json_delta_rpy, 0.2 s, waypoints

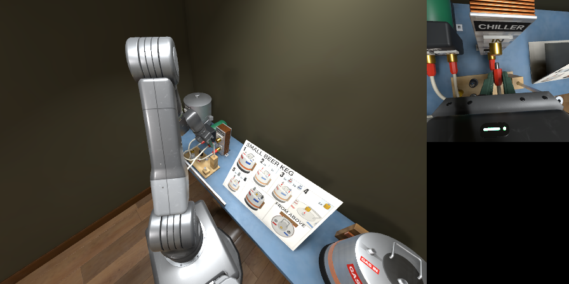R 426 -306 906, -12 -40 -91, -95 -21 22, 19. Base. Camera -98 -40 1528, 61 -34 -72, -48 -88 0

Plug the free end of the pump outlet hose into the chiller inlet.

{"arm": {"position": {"x": 4.0, "y": -13.6, "z": 0.0}, "rotation": {"roll": 0.2, "pitch": 0.0, "yaw": -0.2}, "grip": 0.00}, "base": {"forward": 0.1, "left": -0.4, "turn_left": 0.0}}
